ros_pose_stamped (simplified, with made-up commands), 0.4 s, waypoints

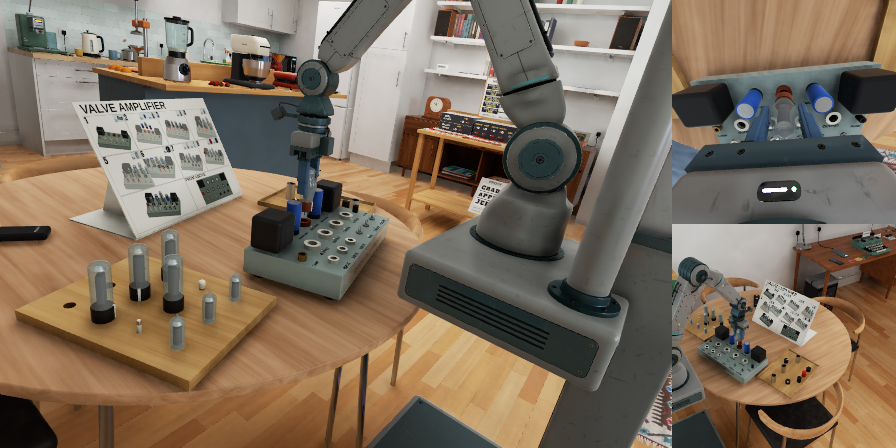R 476 121 879, -1 0 -100, 33 -94 0, 40. Base. Camera -99 772 1128, 56 -75 -35, -77 -63 13
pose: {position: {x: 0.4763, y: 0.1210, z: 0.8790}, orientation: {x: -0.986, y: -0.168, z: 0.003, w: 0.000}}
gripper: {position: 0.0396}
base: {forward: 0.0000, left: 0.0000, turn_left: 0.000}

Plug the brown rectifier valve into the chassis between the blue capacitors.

pose: {position: {x: 0.4758, y: 0.1212, z: 0.8754}, orientation: {x: -0.986, y: -0.168, z: 0.002, w: 0.000}}
gripper: {position: 0.0006}
base: {forward: 0.0002, left: 0.0000, turn_left: 0.000}
